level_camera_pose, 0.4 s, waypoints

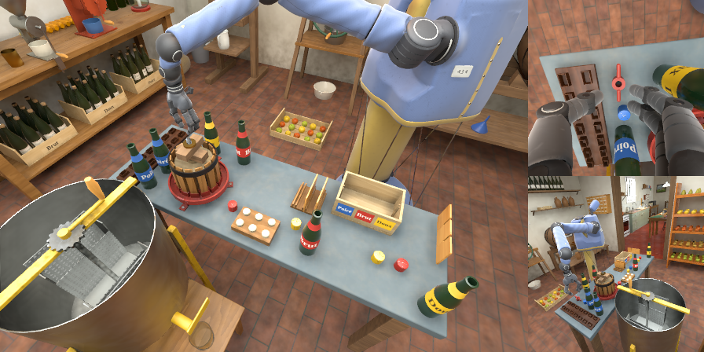R -341 717 924, 1 100 0, 82 -1 -58, 41, tips 0 -33 176, 15 31 178, -15 31 178. Base. Camera 824, 1 75 66, 100 -1 0
R415679481501600500582499442041t500500500i500500500m500500500 B500500500

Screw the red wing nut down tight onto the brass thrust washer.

R416698481500600500566500425042
